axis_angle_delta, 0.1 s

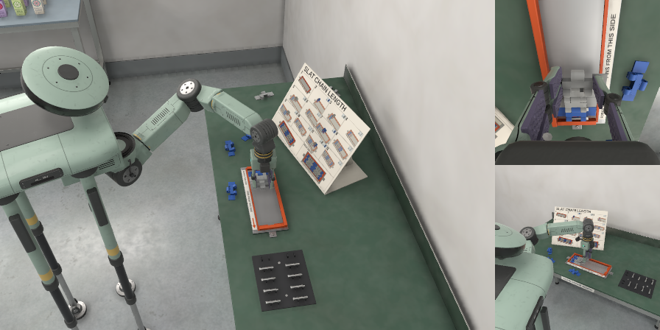R 658 -255 946, 0 0 -100, -94 34 0, 42. Base. Camera 70 -1339 2349, 30 61 -73, 90 -44 -1

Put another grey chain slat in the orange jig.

position: 0.1 -0.3 -1.7; rotation: -0.25 0.00 0.97 1.6; gripper: 3.4
